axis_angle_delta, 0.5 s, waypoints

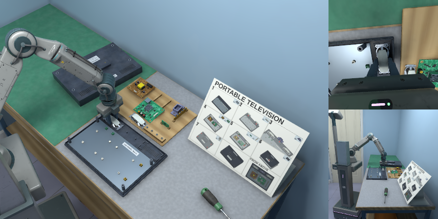R 57 -511 33, 0 -1 -100, 27 -96 1, 28. Base. Camera -960 -157 1286, 56 -35 -75, -53 -85 -1

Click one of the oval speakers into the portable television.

position: 0.0 0.0 -0.4; rotation: 0.68 0.70 0.22 0.2; gripper: 0.0
base: 0.0 0.0 0.0
